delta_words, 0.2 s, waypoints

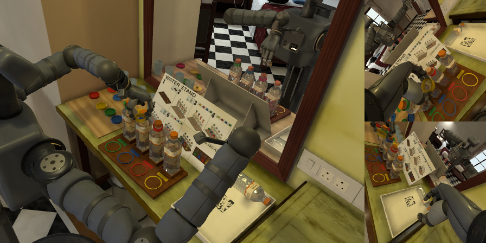R 178 654 626, 0 100 0, 18 0 98, 24, tips 15 20 124, 15 74 126, 6 44 74, -10 40 66, -22 39 60. L -103 709 920, -1 100 0, -91 -1 -41, 34, tips 15 -21 124, 24 -70 125, 6 -70 125, -10 -42 56, -22 -41 51. Base. Camera 966, 5 62 79, 100 -7 0

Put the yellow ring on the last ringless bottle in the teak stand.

R left 1 away 1 open 1t500501500i500500499m500500500r500500500l500500500 L right 50 down 4 near 21 tipright 1 close 15t501487497i499508498m500505499r501501500l500500500 B500500500
